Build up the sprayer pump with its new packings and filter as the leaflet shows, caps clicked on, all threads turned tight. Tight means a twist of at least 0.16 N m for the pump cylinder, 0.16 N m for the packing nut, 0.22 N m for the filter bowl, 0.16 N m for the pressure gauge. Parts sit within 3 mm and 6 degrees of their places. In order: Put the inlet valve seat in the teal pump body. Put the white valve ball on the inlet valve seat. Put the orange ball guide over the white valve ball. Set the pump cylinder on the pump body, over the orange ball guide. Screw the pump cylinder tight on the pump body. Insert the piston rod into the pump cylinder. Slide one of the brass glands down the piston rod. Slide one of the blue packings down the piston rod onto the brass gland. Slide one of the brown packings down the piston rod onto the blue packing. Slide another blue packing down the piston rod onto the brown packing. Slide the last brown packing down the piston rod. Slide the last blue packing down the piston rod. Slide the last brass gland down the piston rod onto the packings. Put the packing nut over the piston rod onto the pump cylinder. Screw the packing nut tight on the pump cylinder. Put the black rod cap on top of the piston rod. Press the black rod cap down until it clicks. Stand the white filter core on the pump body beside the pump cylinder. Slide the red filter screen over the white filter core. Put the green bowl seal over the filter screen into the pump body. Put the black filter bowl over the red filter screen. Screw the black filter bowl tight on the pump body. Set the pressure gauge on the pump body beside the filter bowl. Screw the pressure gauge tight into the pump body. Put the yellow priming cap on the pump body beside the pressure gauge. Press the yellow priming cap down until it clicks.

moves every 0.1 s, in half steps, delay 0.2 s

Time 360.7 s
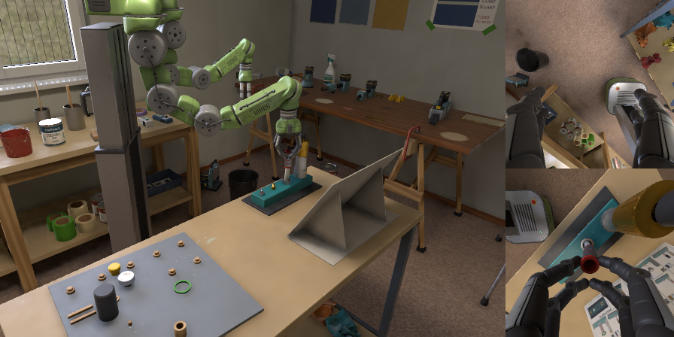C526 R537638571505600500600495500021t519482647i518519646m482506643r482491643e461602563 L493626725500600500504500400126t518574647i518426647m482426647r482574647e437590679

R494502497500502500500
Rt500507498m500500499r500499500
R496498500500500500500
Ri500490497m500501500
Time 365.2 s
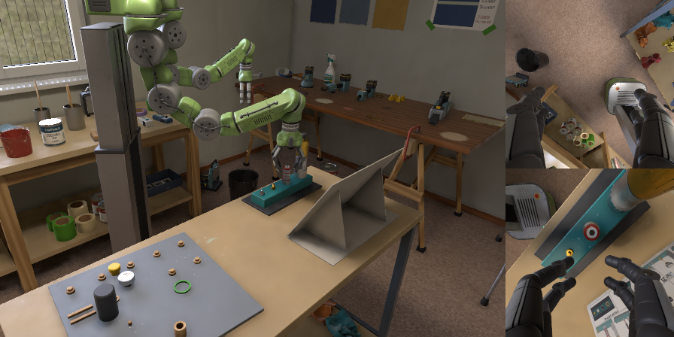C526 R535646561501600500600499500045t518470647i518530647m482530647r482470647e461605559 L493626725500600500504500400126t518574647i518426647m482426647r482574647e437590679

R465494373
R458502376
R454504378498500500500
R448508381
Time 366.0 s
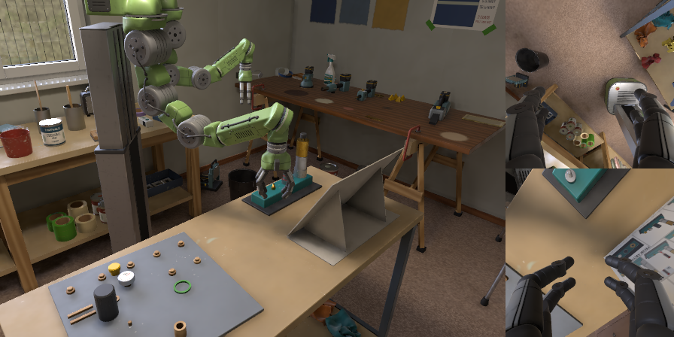C526 R518645507501600501600499499045t518470647i518531647m482531647r482469647e452605541 L493626725500600500504500400126t518574647i518426647m482426647r482574647e437590679

R429516396
R422518399
R418520401
R416522405
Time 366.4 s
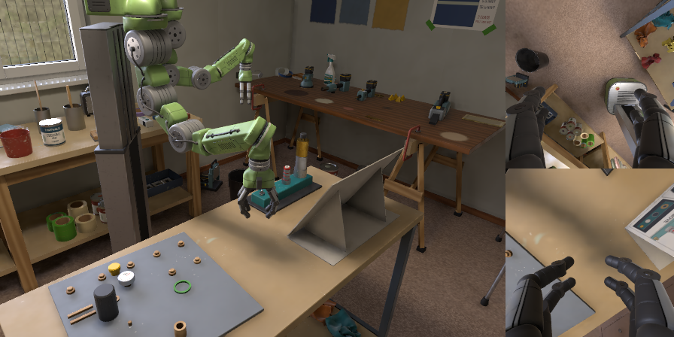C526 R506648487501600501600499499045t518470647i518531647m482531647r482469647e447606533 L493626725500600500504500400126t518574647i518426647m482426647r482574647e437590679

R411522408498502500500
R407524414
R405526418
R402528421
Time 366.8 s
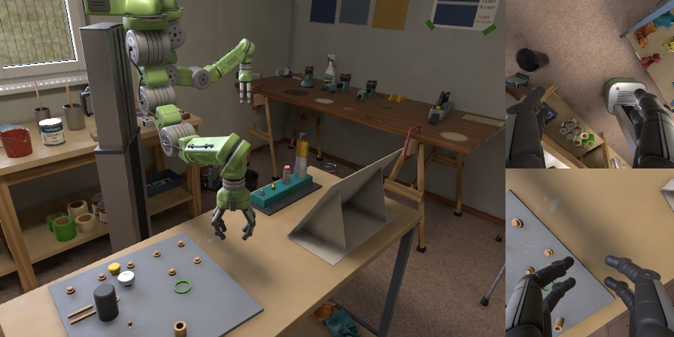C526 R486654464501600500600499498045t518470647i518531647m482531647r482469647e441606525 L493626725500600500504500400126t518574647i518426647m482426647r482574647e437590679

R402528425
R407532436
R414532445
R435528462
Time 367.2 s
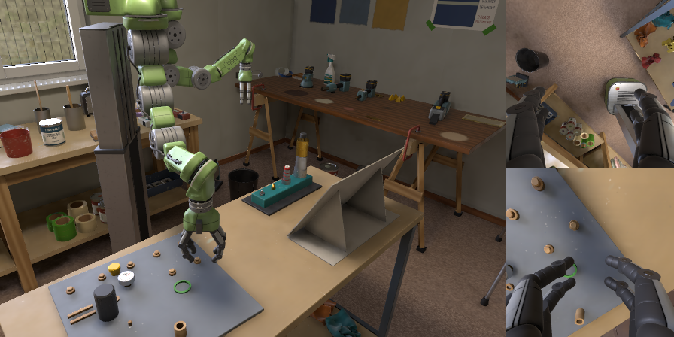C526 R468659449501600500600499498045t518470647i518531647m482531647r482469647e434606518 L493626725500600500504500400126t518574647i518426647m482426647r482574647e437590679

R458522478
R481512492
R494504499
hold
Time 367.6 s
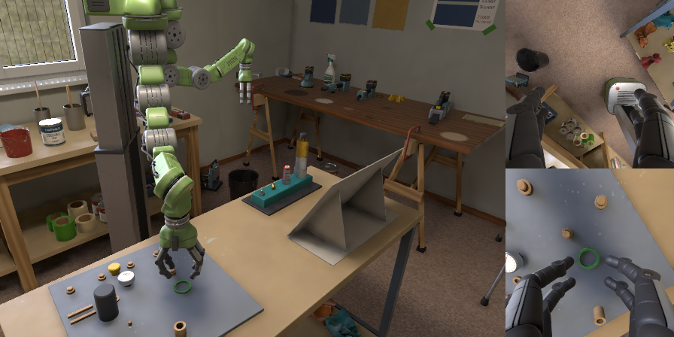C526 R454666440501600500600499498045t518470647i518531647m482531647r482469647e430606513 L493625725500600500504500400126t518574647i518426647m482426647r482574647e437590679

hold
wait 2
R498498502
R500498504
hold
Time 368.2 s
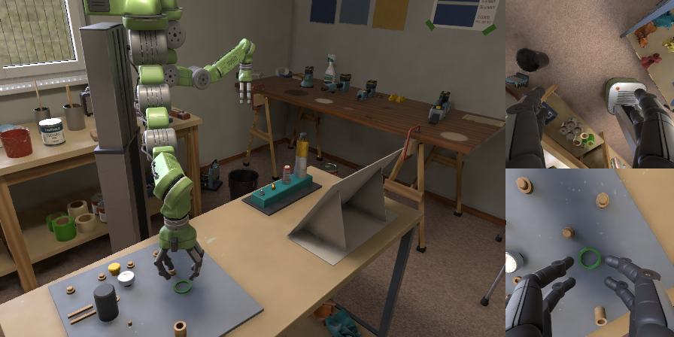C526 R454666440501600500600499498045t518470647i518531647m482531647r482469647e430606513 L493625725500600500504500400126t518574647i518426647m482426647r482574647e437590679

hold
R498498502
hold
R496506502
R496522502502500502500
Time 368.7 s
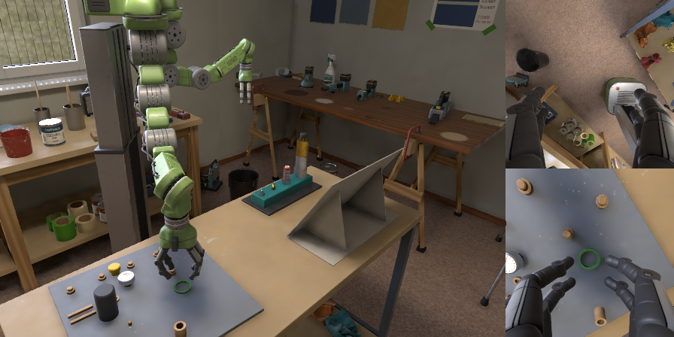C526 R454666440501600500600499498045t518470647i518531647m482531647r482469647e430606513 L493626725500600500504500400126t518574647i518426647m482426647r482574647e437590679

R498534502
R498540500
R498538502
R498530502
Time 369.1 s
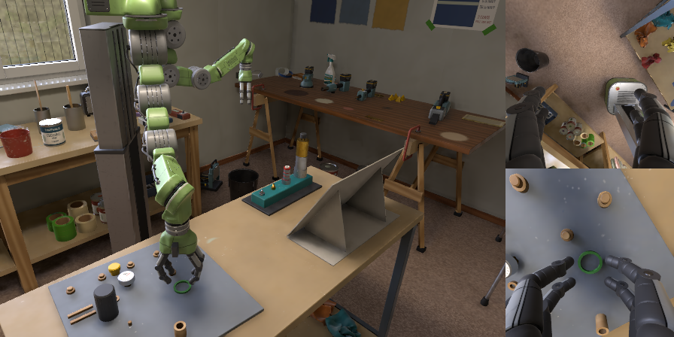C526 R454670440500600501600500498045t518470647i518531647m482531647r482469647e430606513 L493626725500600500504500400126t518574647i518426647m482426647r482574647e437590679

R498520502
hold
hold
hold
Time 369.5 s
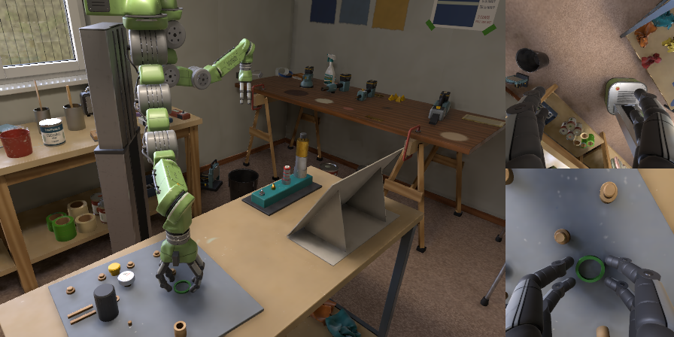C526 R454677440500600501600501498045t518470647i518531647m482531647r482469647e430607513 L493625725500600500504500400126t518574647i518426647m482426647r482574647e437590679

Rt500506500i500494500m500495500r500506500
Rt500512500i500488500m500489500r500511500
R500498500t500513500i500487500m500488500r500512500
Rt500513500i500487500m500488500r500512500
Rt500501500i500497500m500490500r500507500
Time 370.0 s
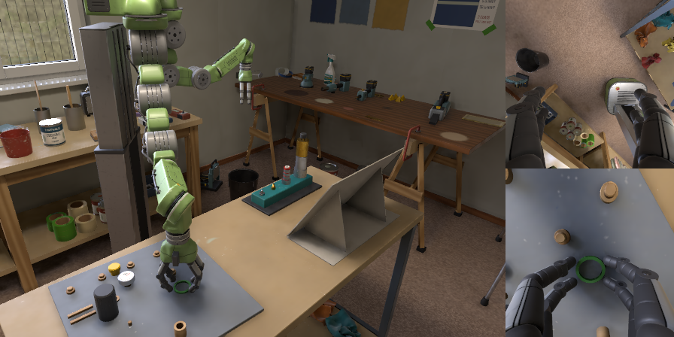C526 R454677440500600501600500498035t518475647i518526647m482527647r482474647e430607513 L493626725500600500504500400126t518574647i518426647m482426647r482574647e437590679

Rt500505498i500492497m500492497r500508497
Rt500507496i500488495m500489495r500512495
Rt500509496i500487494m500488494r500514494
Rt500510496i500485494m500486494r500515494
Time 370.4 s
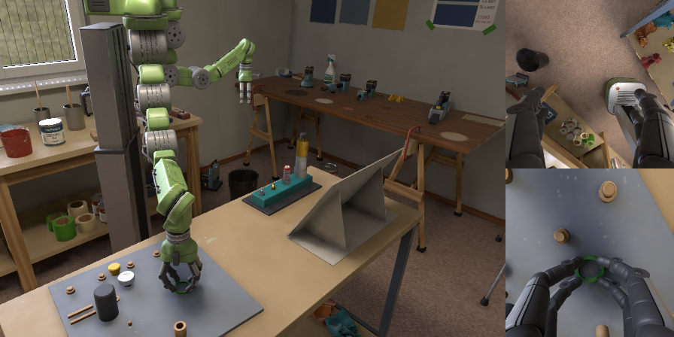C526 R454677440500600500600500498020t518483647i518519648m482520648r482480648e430607513 L493626725500600500504500400126t518574647i518426647m482426647r482574647e437590679

Ri500484494m500485494r500516494
Rt500511495i500482493m500483493r500517493
Rt500512495i500481493m500482493r500519493
Rt500513495i500480492m500481492r500520492
Rt500514494i500478491m500480491r500521491
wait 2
R498490502
R498470502
R509448507t499511496i500482493m500483494r500519493
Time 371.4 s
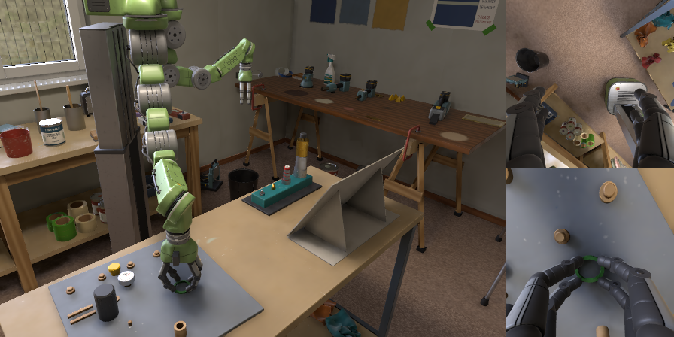C526 R454677440500600501600500498020t519484646i518519647m482520647r482480647e430607513 L493626725500600500504500400126t518574647i518426647m482426647r482574647e437590679

R531434519t499510497i500484494m500485495r500517494
R557436537
R580444553t499512496i500482493m500483494r500518493
R593454568t499513495i500480492m500481493r500520492
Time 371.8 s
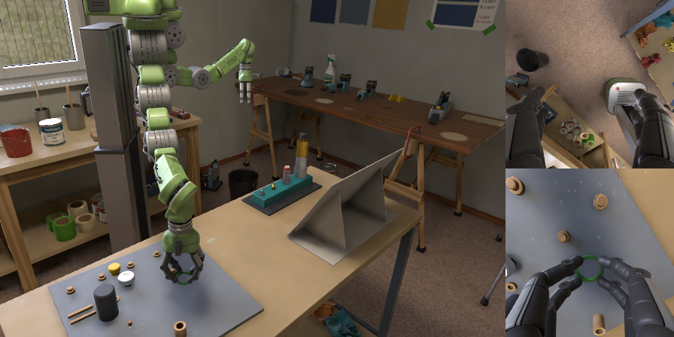C526 R456670441500600500600500498020t520484646i518519647m482520647r482480647e431607514 L493625725500600500504500400126t518574647i518426647m482426647r482574647e437590679

R596460574t499514494i500479491m500480492r500521491
R594466578
R589470582
R587472586
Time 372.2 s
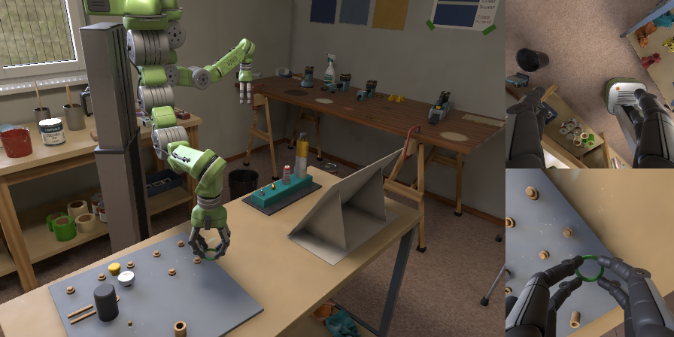C526 R475658455499600500600501498020t520484647i518519647m482520647r482480647e437607521 L493626725500600500504500400126t518574647i518426647m482426647r482574647e437590679

R583476589
R580476593500502498500
R578478599
R574478601
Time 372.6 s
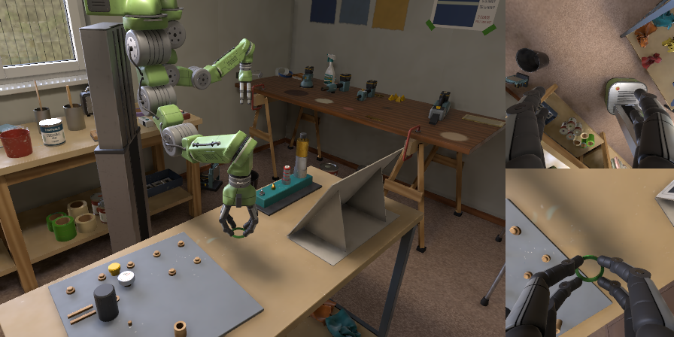C526 R494652473499600500600501498020t520484647i518519647m482520647r482480647e443607528 L493626725500600500504500400126t518574647i518426647m482426647r482574647e437590679

R570480602
R565480604
R561480608t499509496i500485494m500486494r500515494
R557482609t499510496i500484494m500485494r500516494
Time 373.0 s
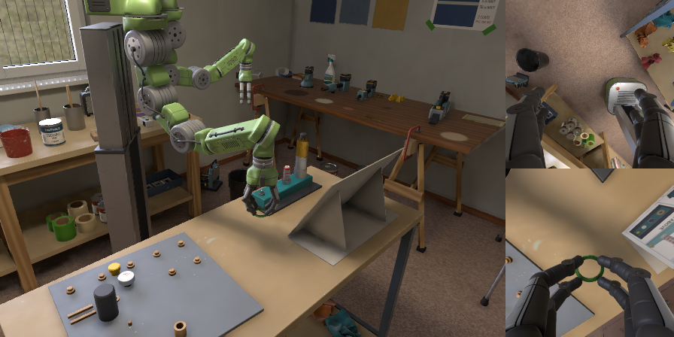C526 R508649491500600499600500497020t520484647i518519647m482520647r482480647e449607536 L493626725500600500504500400126t518574647i518426647m482426647r482574647e437590679

R553484613t499511495i500481493m500483493r500518493
R548484615t499513495i500480492m500481493r500520492
R542484616t499514494i500479491m500480492r500521491
R538486618t499511495i500482493m500483493r500518493
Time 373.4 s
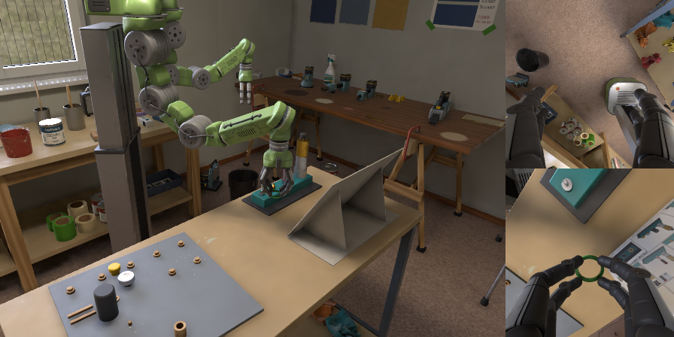C526 R523645517500600499600500497020t519484646i518519647m482520647r482480647e454606543 L493626725500600500504500400126t518574647i518426647m482426647r482574647e437590679

R534488619t499509496i500485494m500486494r500515494
R530488621t499510496i500484494m500485494r500516494
R524492622t499511496i500482493m500483494r500518493
R518494618t499513495i500480492m500481493r500520492
